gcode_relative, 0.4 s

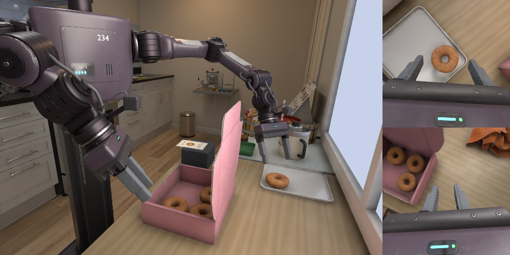R 547 -56 184, 31 48 -82, 84 -55 0, 30. L 534 454 97, 46 -15 -88, -30 -95 0, 89. Base. Camera 887 -230 424, -73 61 -30, 64 77 2

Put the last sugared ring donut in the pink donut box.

T2 G91 G1 X0.3 Y3.5 Z-0.1 A-0.1 B-0.1 C-0.6 S89.2
